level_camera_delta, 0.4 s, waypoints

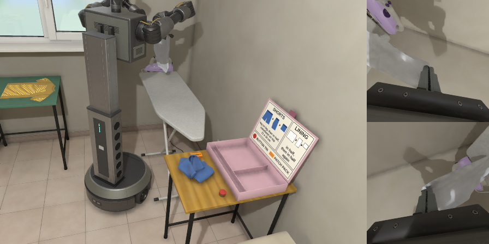R -84 554 2247, 24 33 91, -16 94 -30, 2. L -173 555 2292, 61 33 72, 16 -94 30, 2. Base. Camera 1049, 5 53 85, 100 -9 0

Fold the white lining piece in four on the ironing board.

R501501500500500500499 L501501500500500500498 B500500500
